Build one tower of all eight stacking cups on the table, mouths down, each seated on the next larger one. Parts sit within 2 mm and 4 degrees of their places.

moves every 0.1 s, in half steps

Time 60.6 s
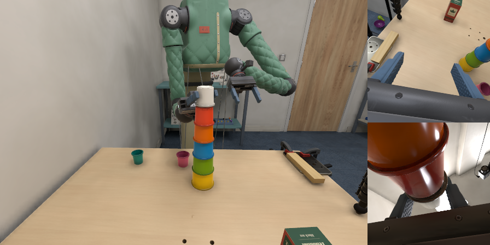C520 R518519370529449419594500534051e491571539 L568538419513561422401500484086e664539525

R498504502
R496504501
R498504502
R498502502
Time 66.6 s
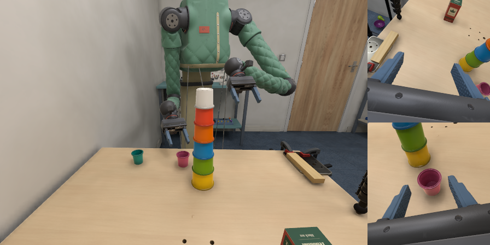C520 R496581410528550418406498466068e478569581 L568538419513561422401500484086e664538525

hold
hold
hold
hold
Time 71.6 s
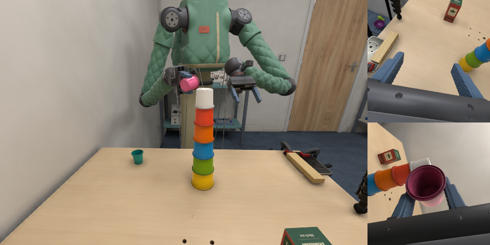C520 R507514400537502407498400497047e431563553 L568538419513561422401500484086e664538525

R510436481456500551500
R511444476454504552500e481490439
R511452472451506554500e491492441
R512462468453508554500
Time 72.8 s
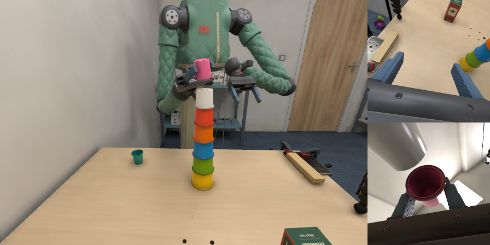C520 R517500374531454417591488540047e464569534 L568538419513561422401500484086e664538525

R505520471475522528500e654506492
R503524484485514516500e607500495
R496522497e555498498
R494514501
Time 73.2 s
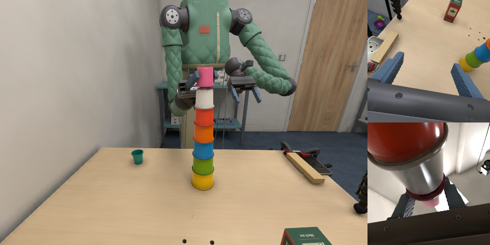C520 R518505370529449419594500533047e486570535 L568538419513561422401500484086e664538525

hold
R498498502
R498498502500500500500
hold
R498500502
R500502502
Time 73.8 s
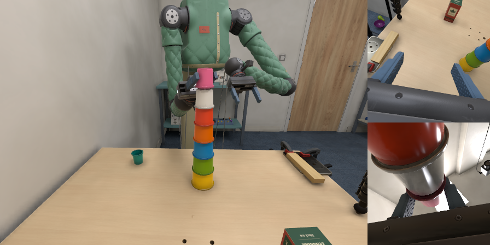C520 R518505370529449419594500533047e487570535 L568538419513561422401500484086e664538525

R499504504
R497504504
R498504502
R498504502
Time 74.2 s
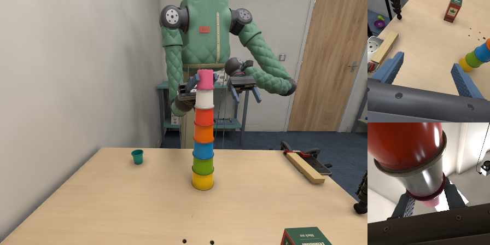C520 R518507371529449419594500533047e488570536 L568538419513561422401500484086e664538525

hold
R496502501
hold
R496500501500500500500
R498500502500500500526
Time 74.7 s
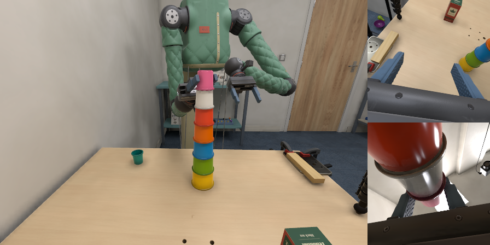C520 R518507371529449419594501533047e488570536 L568538419513561422401500484086e664538525

hold
hold
hold
R495498505
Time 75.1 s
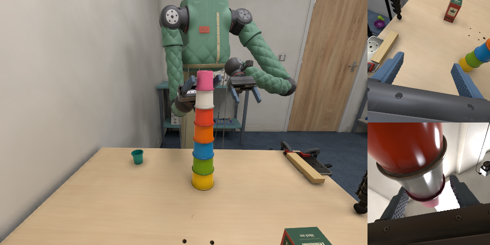C520 R518507371529449419594501533073e489570536 L568538419513561422401500484086e664539525

R490500523
R479504545
R468508575503496494500
R456510594510492488500
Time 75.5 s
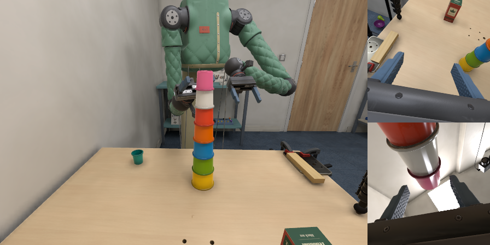C520 R513509382529450418594497535073e484571545 L568538419513561422401500484086e664538525

R451510587521486473500
R451508568532482461497
R452506550538480450500
R454506542540480446500
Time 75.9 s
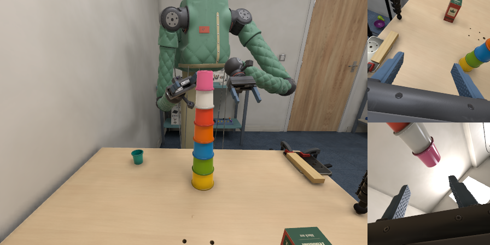C520 R504511395527462412582462542070e460570559 L568538419513561421401500484086e664538525

R456504541541482444497
R456504541541484444500
R454508540541488443497e423476522
R452516538540490440500e440478526
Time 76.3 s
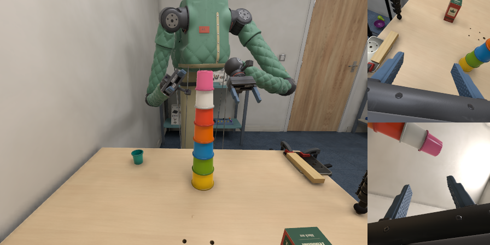C520 R495512403524479405554422531064e439565566 L568538419513561422401500484086e664538525

R453524534538492440500e462484530
R452532530538494440500
R450540527538498440500
R449546525538500440500
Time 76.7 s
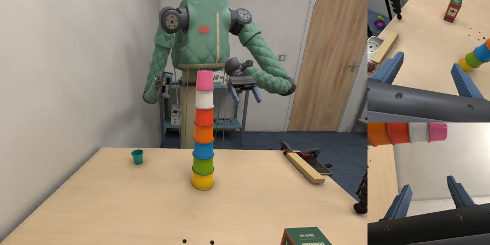C520 R485520409522495403513401507064e432561575 L568538419513561422401500484086e664538525

R449552521538502440500
R450558519535504441500e505496525
R450564517535506441500e512498525
R450566515533508445500e518502522
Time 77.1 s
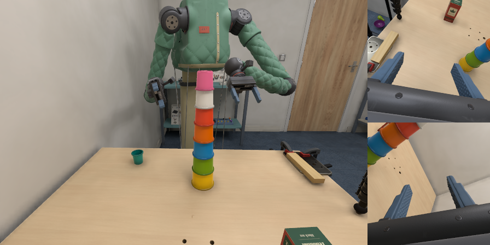C520 R475533413521512403470406482064e433560584 L568538419513561422401500484086e664538525

R451570511533510445500e525504517
R451574509532512447500e528506513
R450578509532514447500e533508508
R452578507532516449500e536512505
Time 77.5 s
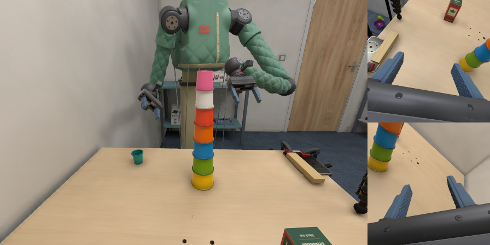C520 R465549415520526406435431467064e437560589 L568538419513561422401500484086e664538525

R452582505531518451500e541514499
R452582505529518451500
R452584505529520451500
R452584505529522453500
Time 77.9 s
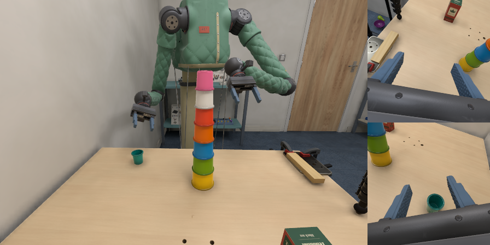C520 R456566415519539410412466467064e445562591 L568538419513561422401500484086e664538525

R452582505529524454500e557520480
R454578506528524458500e551518475
R465560504522520468500e541516475
R477540504516514479500e533512478
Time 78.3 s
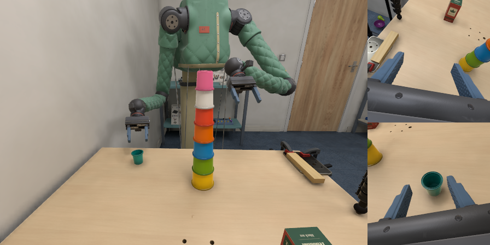C520 R448580416518549415403497477064e454565588 L568538419513561422401500484086e664538525

R485520503e519508483
R493506503503502496500
hold
R498498502
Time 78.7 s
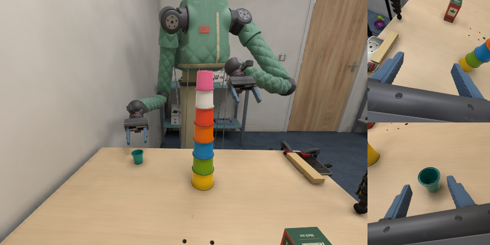C520 R447582417518551416402500479064e456565587 L568538419513561422401500484086e664538525

R498502498
R501518484
R506538469500500500497
R508554455
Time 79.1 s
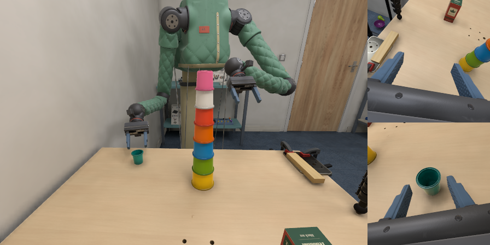C520 R448587412518551416402500479064e457566584 L568538419513561422401500484086e664538525

R509562449e511514443
R508550459500500502497e507512450
R505532474e507508465
R502514490e506504479
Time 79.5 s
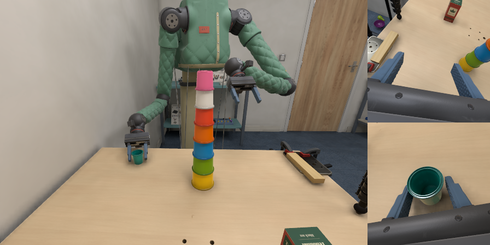C520 R450597404518551416402499479058e458568576 L568538419513561422401500484086e664538525

Re505502487
hold
R498500502500502500497
hold
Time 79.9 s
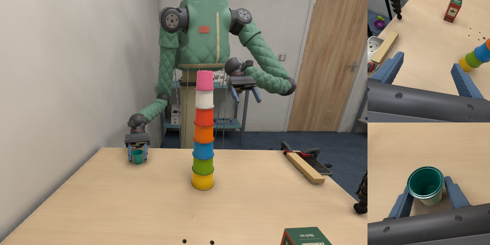C520 R450597404517551416402499480055e459568575 L568538419513561422401500484086e664538525

R498500502500500498497
hold
R498500502500500500497
hold
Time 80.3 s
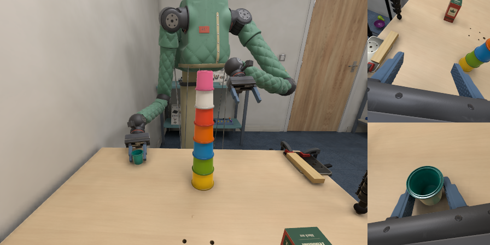C520 R450597404517551416402500480049e459568575 L568538419513561422401500484086e664538525

R500498500500500500497
hold
R498498502500500500497
hold
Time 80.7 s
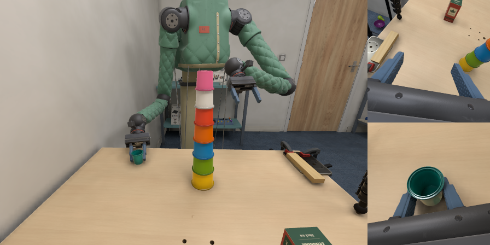C520 R450597404517551416402499480043e459568575 L568538419513561422401500484086e664538525

R498500502500500500497
hold
hold
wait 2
R498480502
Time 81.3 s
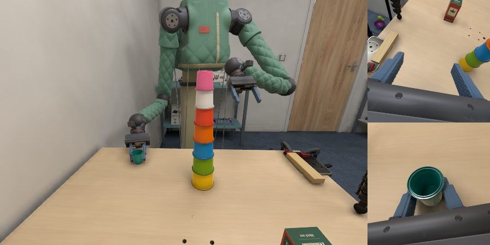C520 R450597404517551416402499480042e459568575 L568538419513561422401500484086e664538525

R500456500
R505424497494496509500e496502489
R509404494488492518500e488500490
R512394490483490527500e484500489
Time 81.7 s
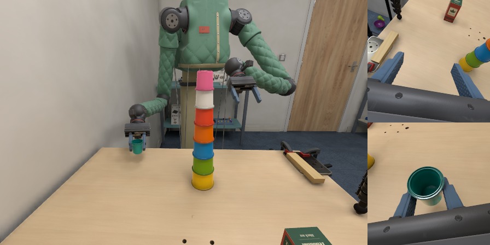C520 R451581403516548414403490476042e458568575 L568538419513561422401500484086e664538525

R517392487478490532500e484500485
R519392485477488538500
R519394483476488540500
R521394484476490540500e489502472
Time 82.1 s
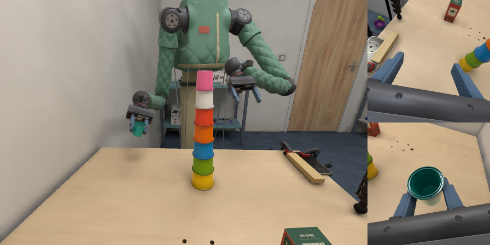C520 R456559399511538408413460473042e454568573 L568538419513561422401500484086e664538525

R521396486476492540500e491502470
R521394486478494543500e492502464
R519396485479496545500e494502458
R521398484479496547500e494504454
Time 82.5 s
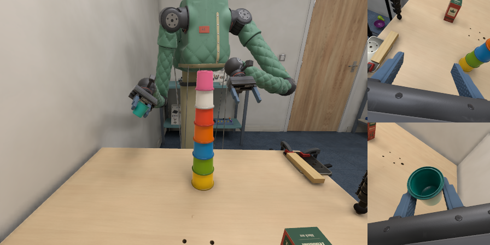C520 R460537396505526403431431478042e452568568 L568538419513561422401500484086e664538525

R523402484479496547500e495504450
R525404484479498549500e496504446
R528406483480500551500e496502442
R530412483482502554500e499502441
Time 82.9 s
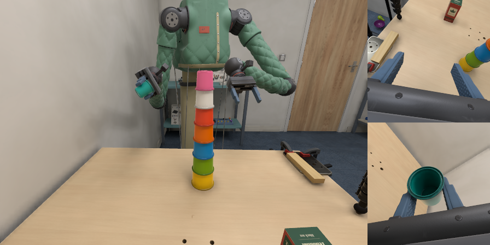C520 R466518392499513401462408489042e450568560 L568538419513561422401500484086e664538525

R534416482482504556500e501500439
R538422481481504560500e505502438
R540428479480506561500e506500436
R543438477482508562500e510500437
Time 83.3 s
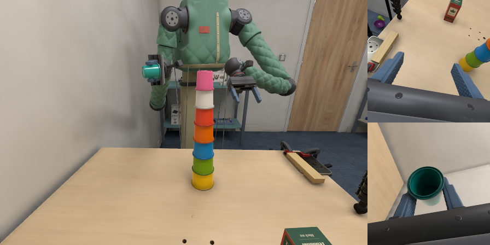C520 R475502388492497400505400502042e450569549 L568538419513561422401500484086e664538525

R545444478484510562500e513498439
R549452478484512562500e519498442
R553458477484516566500e523500443
R555468476486518565500
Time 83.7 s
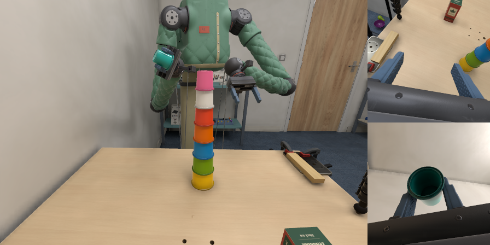C520 R486493383487481403550414510042e453568538 L568538419513561422401500484086e664538525

R557474476488518565500
R559482476488520565500e537498454
R559486476488524565500e537498454
R559490476488526563500e539496452
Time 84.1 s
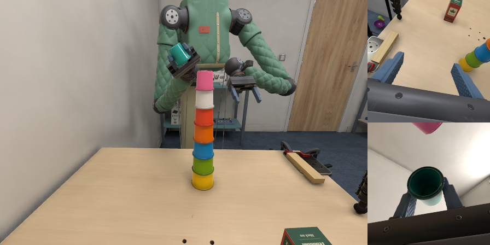C520 R499489377484467407585447504042e460568530 L568538419513561422401500484086e664538525

R561488477488528563500e534494447
R561490477491530561500
R557492478491530557500
R548502480491528549500
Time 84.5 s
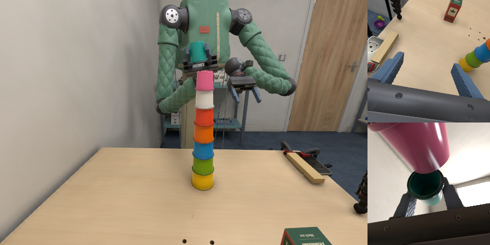C520 R512488372482453414598488486042e465567521 L568538419513561422401500484086e664538525

R535514486493522537500
R520520493496512520500
R504520499499504508500
R498514502
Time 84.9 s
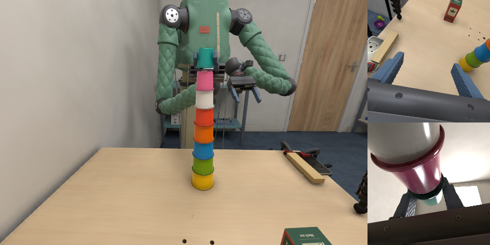C520 R516492370482448416598501478042e465566517 L568538419513561422401500484086e664538525

hold
hold
hold
R497500504
R499504504
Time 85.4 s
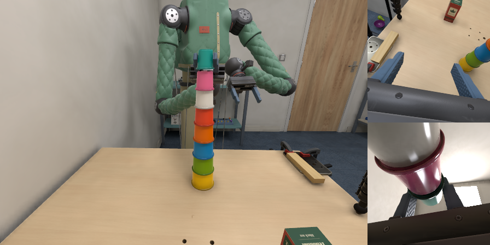C520 R516493370482449416598500479042e465566518 L568538419513561422401500484086e664538525

R499506504
R498504502
R496504501
R498504502
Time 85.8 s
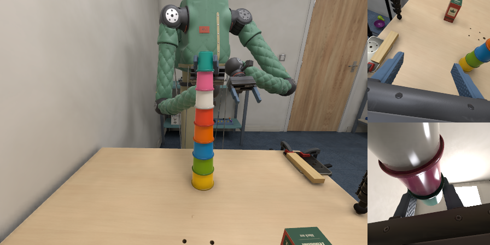C520 R516494370482448416598500479042e464566518 L568538419513561422401500484086e664538525

R498504502
hold
hold
R498500502502500498526
hold
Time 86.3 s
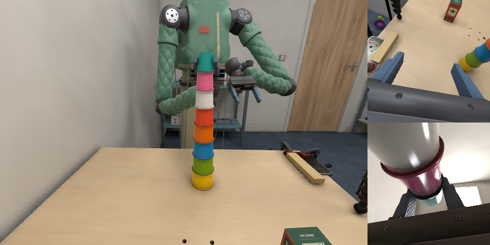C520 R516495370482449416598500479054e465566518 L568538419513561422401500484086e664538525

R498498502500500500500
hold
R499500514
R505504538
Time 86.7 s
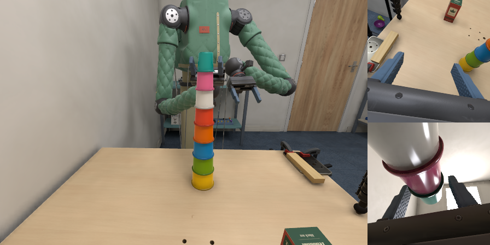C520 R517495372482449416598500479068e465567519 L568538419513561422401500484086e664538525

R510506567
R517506593
R520508610
R522504612
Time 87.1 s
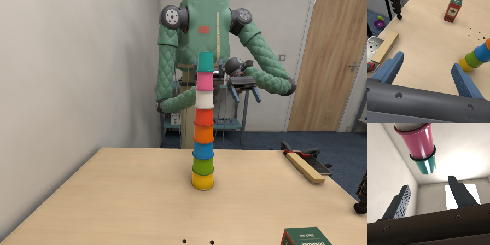C520 R521497391482449416598500479068e464569533 L568538419513561421401500484086e664538525

R518502599
R514500580
R507500552
R502498525
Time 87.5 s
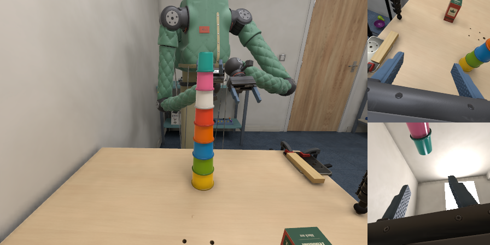C520 R524497406482449416598500479068e463571546 L568538419513561421401500484086e664538525

hold
hold
hold
R498498502
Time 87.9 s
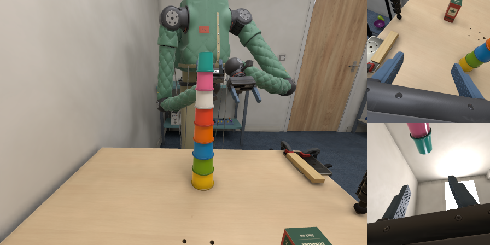C520 R524497406482449416598500479068e463571547 L568538419513561422401500484086e664538525

hold
hold
hold
hold
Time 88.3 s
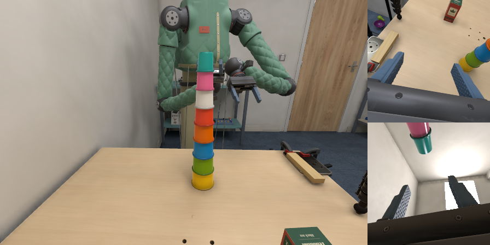C520 R524497406482449416598500479068e463571546 L568538419513561422401500484086e664538525

hold
hold
hold
hold
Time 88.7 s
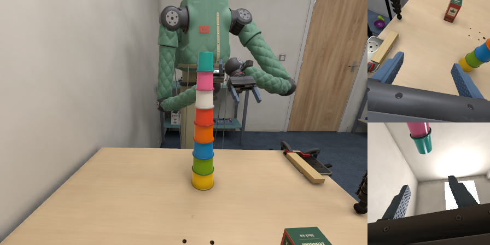C520 R524497406482449416598500479068e463571546 L568538419513561422401500484086e664538525

done
